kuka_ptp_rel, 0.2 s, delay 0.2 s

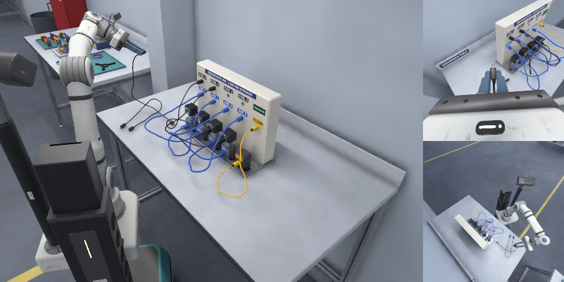R joints 1 11 75 -57 99 92, 511 -195 325, -14 -82 -55, -99 17 0, 13. Torso joints 312. Base. Camera -869 -287 811, 80 -13 -58, -16 -99 0

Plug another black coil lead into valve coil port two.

PTP_REL {A1 -0.26, A2 -1.66, A3 -2.55, A4 -2.04, A5 -7.38, A6 -8.18}
GRIP(0.4)
